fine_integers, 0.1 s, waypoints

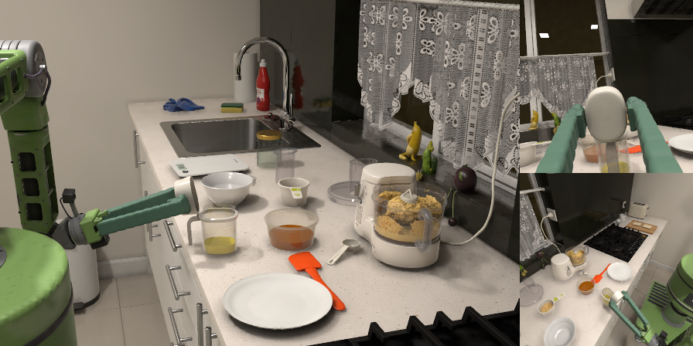R 456 -391 124, -24 -92 30, -97 25 0, 63. Camera -768 -214 580, 91 -26 -31, -28 -96 0
45643,-39087,12412,8254,-10676,11287,6317

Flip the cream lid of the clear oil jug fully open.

45548,-39212,12285,8347,-10781,11244,8835
